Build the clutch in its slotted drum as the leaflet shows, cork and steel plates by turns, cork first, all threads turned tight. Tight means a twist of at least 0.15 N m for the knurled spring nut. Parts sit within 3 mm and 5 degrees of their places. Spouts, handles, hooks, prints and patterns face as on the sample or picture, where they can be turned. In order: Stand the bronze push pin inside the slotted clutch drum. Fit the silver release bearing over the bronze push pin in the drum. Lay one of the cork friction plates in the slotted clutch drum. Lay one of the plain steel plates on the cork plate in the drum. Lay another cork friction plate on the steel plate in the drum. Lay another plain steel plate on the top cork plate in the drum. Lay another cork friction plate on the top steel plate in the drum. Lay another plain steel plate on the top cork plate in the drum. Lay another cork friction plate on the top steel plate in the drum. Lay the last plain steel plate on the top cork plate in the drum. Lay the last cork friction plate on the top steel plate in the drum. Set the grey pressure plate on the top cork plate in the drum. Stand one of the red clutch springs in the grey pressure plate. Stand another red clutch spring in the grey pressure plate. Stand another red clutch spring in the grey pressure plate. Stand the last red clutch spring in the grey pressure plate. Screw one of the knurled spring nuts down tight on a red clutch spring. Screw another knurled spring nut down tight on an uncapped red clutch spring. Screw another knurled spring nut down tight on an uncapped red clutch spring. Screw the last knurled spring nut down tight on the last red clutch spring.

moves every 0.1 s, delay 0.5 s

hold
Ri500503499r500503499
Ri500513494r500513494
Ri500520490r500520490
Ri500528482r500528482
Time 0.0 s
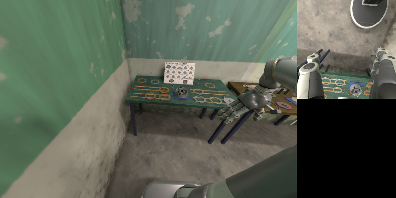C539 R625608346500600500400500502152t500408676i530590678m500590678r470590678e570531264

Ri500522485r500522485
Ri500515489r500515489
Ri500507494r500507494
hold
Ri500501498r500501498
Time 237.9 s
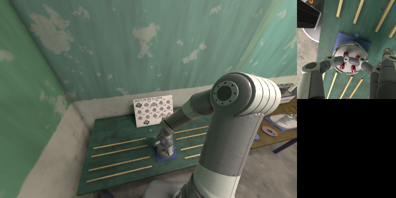C539 R526691343500600500461500592013t500480658i530613667m500516661r470608669e554537301

R501500499500551500500i500493505m500482490r500496502
R501500499500551500500e489498498
R501500499500551499500i500497502r500496502
R501500499500551499500i500501499r500497501
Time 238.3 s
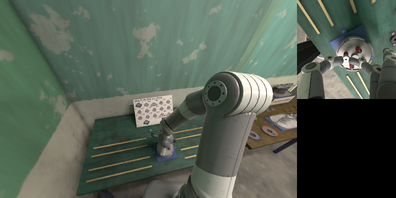C539 R526691343500600500538500592013t500480658i530611668m500516661r470602673e548536300

R501500498500551500500
R501500498500551500500i500501499
R500500498500551499500t500512493i500497501r500499500e489499498
R500500499500551499500
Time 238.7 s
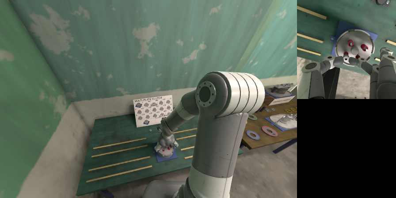C539 R527691343499600500592501538013t500480659i530605672m500516661r470598675e542535299

R500500499500551500500i500495502m500482489
R500500499500552500500i500494503
R500500499500551500500
R500500499500547500500i500494502
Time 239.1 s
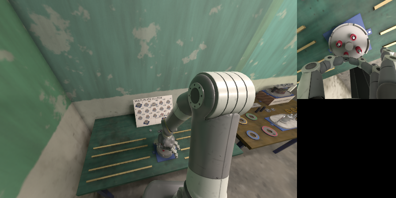C539 R527691343500600500592500461013t500480659i530606671m500516661r470595676e536534298

R500500499499529500500
R500500500499510500500
hold
hold
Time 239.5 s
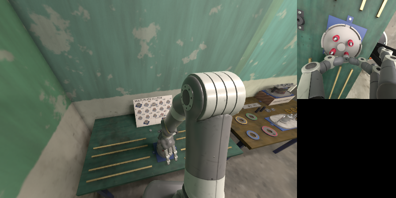C539 R527691342500600501528501404013t500480659i530598675m500516661r470594676e530534297

R500498499t500509495m500486492
R500497499500498500500t500503499m500495498
R500497500500497500500t500499500m500501500
R500498500500493500500t500498500m500503500e497499498
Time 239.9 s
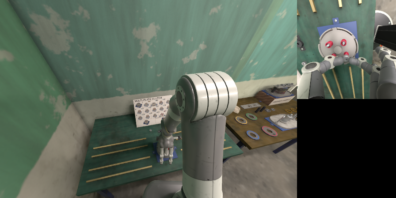C539 R526691342500600500502500400013t500480659i530594676m500516661r470594676e528534297

R500499500500475500500t500496499m500505500
R501500500500456500500i500506498m500506500r500506498
R502500501500448500500t500498499i500518491r500515492
R501500501500448500500i500517490m500502499r500517491
R500500501500448500500i500516490r500516490
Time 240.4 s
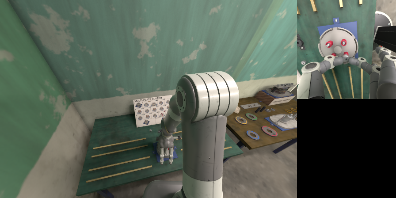C539 R526691342500600500504500400013t500479659i530594676m500515661r470594676e528534296

R500499500500447501500i500514490r500515490
R500499500500447501500i500512491r500513490
R500500501500448500500t500501500i500508493
R500501501500448500500i500505496e514501503
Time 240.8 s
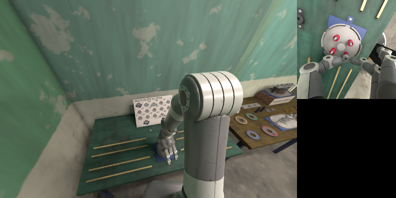C539 R527691342500600500557500418022t500476658i530601673m500521661r470600674e530534297

R500500501500448500500r500504496
R500500500500447500500
R499500500500447500500
R499500500500448500500r500503497
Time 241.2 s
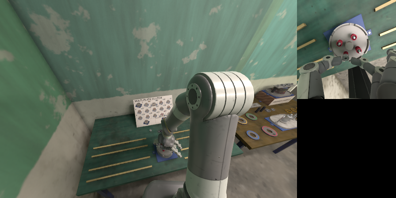C539 R527690342500600500599500484022t500476658i530620661m500521660r470621661e535534297

R500500500499448500500
R500500500499448500500e517503503
R500500501500447501500
R500500500500448501500r500503497
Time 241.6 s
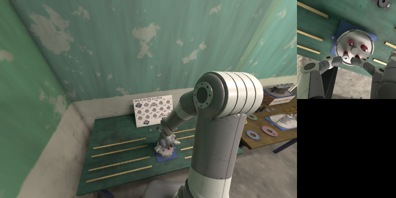C539 R527690343500600500579500561021t500477658i530625657m500521660r470621660e540534298

R499500499500448500500
R499500500500448500500
R500500500500447500500r500503497
R500500499500447500500
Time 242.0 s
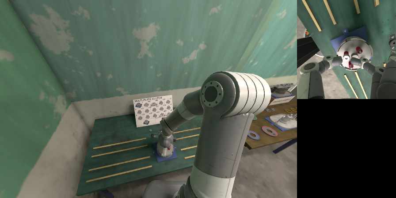C539 R526690343501600500511500599021t500477658i530625657m500521660r470620661e546535299

R500500499500448500500r500503497
R500500500500448500500r500507494e520506503
R500500499500448500500
R500500499500448500500
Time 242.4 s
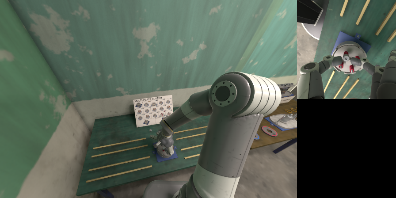C539 R526690343500600500436500577021t500477658i530625657m500521660r470619662e553536300

R500500499500448500500
R500500500500448500500
R501500499500447500500
R501500500500447500500
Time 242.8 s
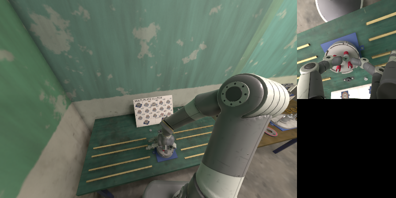C539 R526690343500600500400500506021t500477658i530625657m500521660r470618663e561538301

R501500500500448500500
R500500500500449500500e519510503
R500500499500452500500e521513503
R501500500500469500500
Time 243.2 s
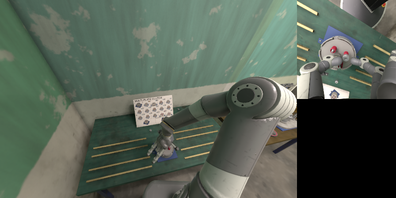C539 R526690342500600500426500432021t500477658i530625657m500521660r470625657e568541302

R500500500500489500500
hold
hold
R501502500500501500500t500503500m500497500
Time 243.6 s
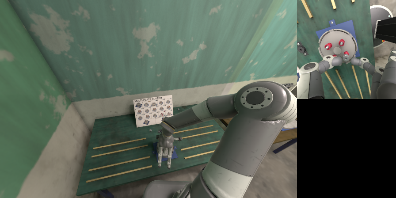C539 R526690342500600500498500400021t500477658i530625657m500521660r470625657e576545303

R501503500500502500500t500505500m500495500
R500502500500503500500e502502502
R500501500500507500500t500504500m500495500e501501501
R500500499500524500500t500498500m500495500
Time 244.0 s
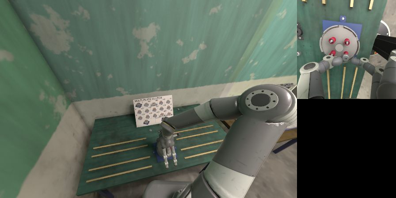C539 R527690342500600500526500403021t500477658i530625657m500521660r470625657e580548303

R499500499500542500500m500495500
R499500499500550500500t500503498i500499501m500495497r500499501
R500500501500551500500t500512493i500496503m500485490r500496503
R500500501500552500500t500519489i500493506m500475482r500493506e486493500
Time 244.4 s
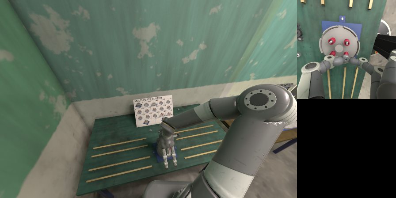C539 R527691342500600500523500403014t500480658i530625657m500518660r470625657e580548304

R500500501500551500500t500520488i500492506m500472480r500492507
R500500501500551500500t500521488i500492506m500470479r500492506
R500500500500551500500i500492506r500492506
R500500500500551500500i500492505m500469478r500492506
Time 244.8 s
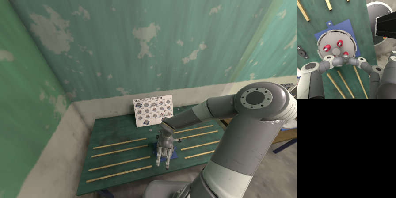C539 R526691342500600500470500405013t500478658i530625657m500514660r470625657e575545304

R500500500499551500500t500520487i500492505r500492505
R500500500500551500500i500492505r500493505
R501500500500551500500i500492505r500497502
R501500500500550500500i500492505r500497502e488497498
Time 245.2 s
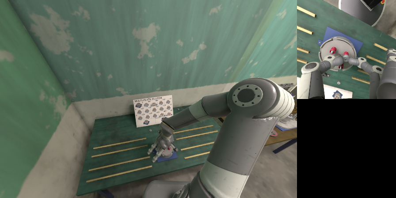C539 R526691343500600500407500463012t500480658i530615665m500516661r470615665e566541303

R501500500500550500500i500492504r500501499
R501500500500551500500
R501500500500551500500
R501500500500551500500i500497501
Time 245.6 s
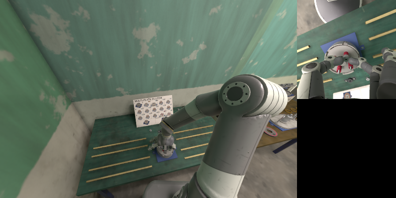C539 R526691343500600500405500530012t500480659i530607670m500516661r470607671e560539302

R501500500501551500500
R501500499501551499500
R501500499500551499500
R501500499500551500500
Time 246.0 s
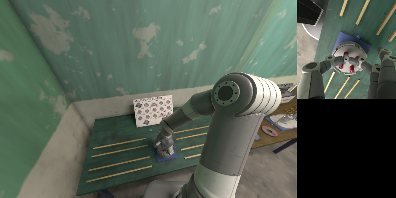C539 R526691343500600499462501592012t500481659i530597675m500516661r470603673e552537301

R501500499500550500500e491499498
R501500499500550500500
R501500499500551500500
R501500499500551499500
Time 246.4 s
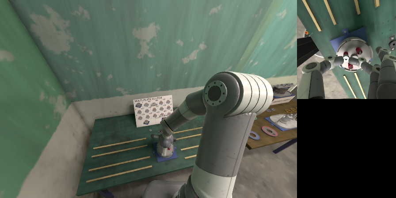C539 R526691343500600500529500596012t500481659i530595676m500516661r470603673e547535300

R501500498500551499500
R501500498500551500500
R500500498500551500500
R500500499499551500500
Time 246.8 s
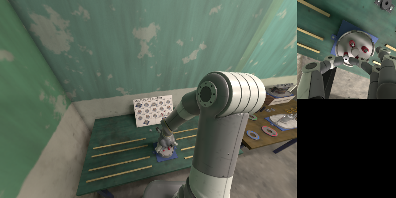C539 R527691343499600500592500539012t500480659i530595676m500516661r470603673e541534299

R500500499499549500500
R500500499500538499500e493500499
R500500499500524499500
R500500499500512500500
